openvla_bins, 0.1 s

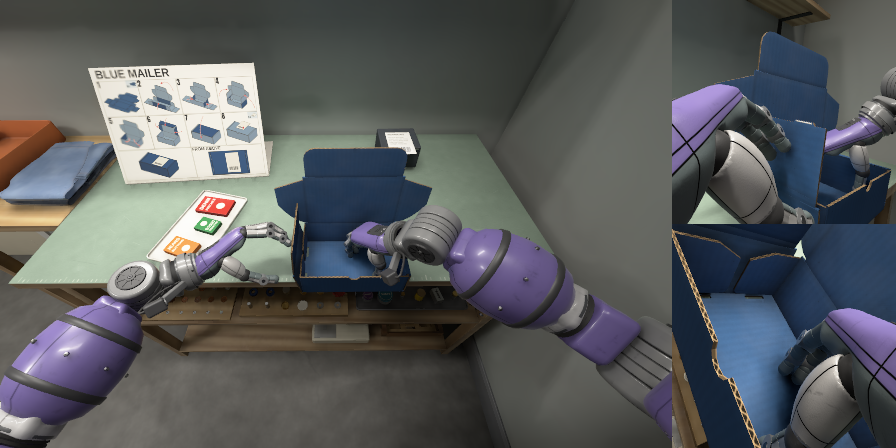R 62 87 582, 0 64 77, -65 -59 48, 59, tips 15 10 124, 21 84 126, 4 84 125, -12 86 121. L -110 68 494, 87 32 39, -31 95 -8, 57, tips 15 -11 125, 22 -83 125, 4 -84 125, -13 -83 122. Base. Head 0 50. Camera 519, 0 -64 -77

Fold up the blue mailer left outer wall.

128 128 128 128 128 128 161 128 128 128 128 128 128 128 128 128 128 128 128 131 126 129 136 128 139 153 128 128 128 128 128 127 128 128 128 128 128 128 128 128 128 128 128
